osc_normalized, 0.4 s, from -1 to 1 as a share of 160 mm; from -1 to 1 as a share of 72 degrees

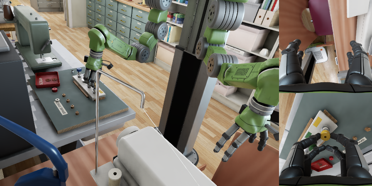R 480 -175 99, 9 -10 -99, 77 63 1, 20, tips 18 -18 147, 18 18 147, -18 7 142, -18 -7 142. L 333 527 181, 0 0 -100, 96 -28 0, 126, tips 18 74 147, 18 -74 147, -18 -74 147, -18 74 147. Base. Camera 904 660 625, -58 -63 -52, -78 61 12

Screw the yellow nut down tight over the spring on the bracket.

[-0.083, -0.018, -0.001, -0.002, 0.002, -0.649, 0.90, -0.001, -0.026, 0.011, -0.003, 0.041, 0.018, 0.000, 0.041, 0.015, 0.000, -0.038, 0.016, 0.000, 0.000, 0.000, 0.000, 0.000, 0.000, -1.00, 0.000, 0.000, 0.000, 0.000, 0.000, 0.000, 0.000, 0.000, 0.000, 0.000, 0.000, 0.000, 0.000, 0.000, 0.000]
